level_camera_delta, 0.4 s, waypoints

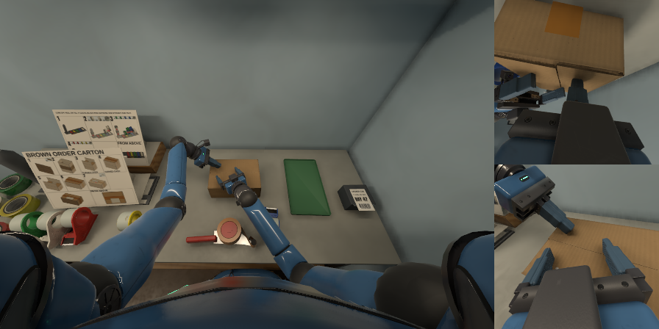R -100 691 475, -47 36 80, 86 -1 51, 94. L -155 691 533, 70 72 1, -1 0 100, 0. Base. Head 0 52. Camera 814, 0 79 61, 100 0 0

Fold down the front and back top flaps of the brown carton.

R500514513500502500500 L468468450501500503540 B500500500
